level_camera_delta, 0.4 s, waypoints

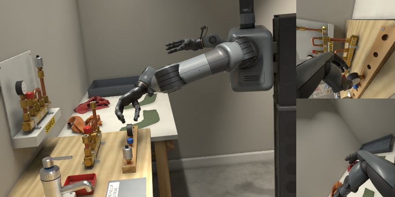R 115 255 2025, -88 21 -42, -44 -5 90, 96, tips 17 -13 122, 29 106 123, 6 107 125, -18 107 121. L -128 468 1482, 1 71 -71, 100 0 1, 36, tips 17 -21 124, 26 -73 125, 6 -73 125, -15 -73 121. Base. Camera 579, -3 25 97, 99 10 0

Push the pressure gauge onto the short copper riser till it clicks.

R500500500 L500517482501501501492t500497500i500503500m500502500r500501500 B500500500
